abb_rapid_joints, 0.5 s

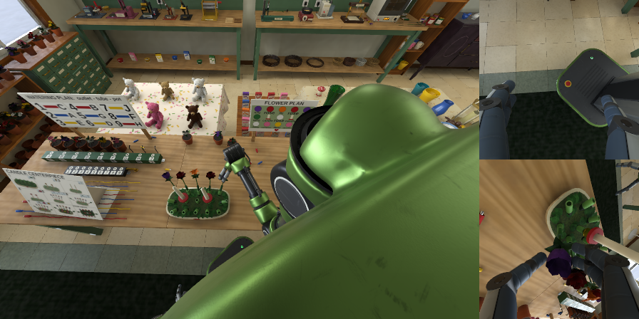R joints 12 -10 119 -10 -90 -116, 441 -253 1028, 9 43 -90, -31 87 39, 37, tips 0 -28 145, 12 27 146, -12 26 146. L joints 68 -14 55 0 -87 -41, 160 231 706, 30 -34 -89, -78 -62 -3, 126, tips 0 75 145, 12 -74 147, -12 -74 147. Torso joints 816. Base. Head -42 57. Camera 108 -54 1810, 39 -36 -85, -67 -75 1
T_ROB_R: MoveAbsJ [11.5,-9.9,119.2,-10.1,-90.5,-115.8], vmax, fine, tool0;
T_ROB_R: g_MoveTo 37.1;
T_ROB_R: Set_thumb [0.0,-27.7,144.8];
T_ROB_R: Set_index [11.5,27.2,146.4];
T_ROB_R: Set_middle [-11.5,25.8,146.1];
T_ROB_L: MoveAbsJ [67.9,-13.9,55.3,0.4,-87.0,-40.5], vmax, fine, tool0;
T_ROB_L: g_MoveTo 126.1;
T_ROB_L: Set_thumb [0.0,75.2,145.4];
T_ROB_L: Set_index [11.5,-74.1,146.5];
T_ROB_L: Set_middle [-11.5,-74.1,146.5];
Set_torso [816.4];
Set_base [0.0,0.0,0.0];
Set_head [-41.8,57.3];

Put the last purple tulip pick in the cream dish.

T_ROB_R: MoveAbsJ [10.9,-10.3,118.2,-10.3,-89.2,-114.9], vmax, fine, tool0;
T_ROB_R: g_MoveTo 36.5;
T_ROB_R: Set_thumb [0.0,-28.8,145.3];
T_ROB_R: Set_index [11.5,27.8,146.4];
T_ROB_R: Set_middle [-11.5,26.3,146.1];
